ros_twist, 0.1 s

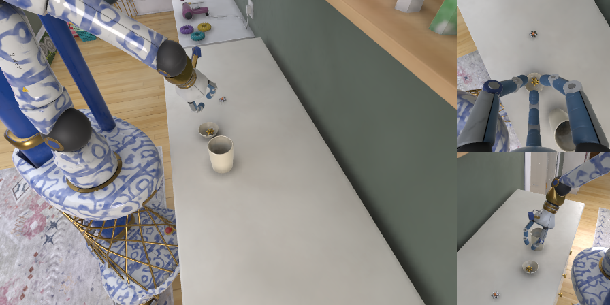R 243 342 160, -17 52 -84, 95 -12 -27, 24, tips 0 -20 147, 17 10 147, -17 10 147. Camera 692 -148 665, -39 52 -76, 84 55 -5

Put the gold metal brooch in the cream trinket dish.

finished: true
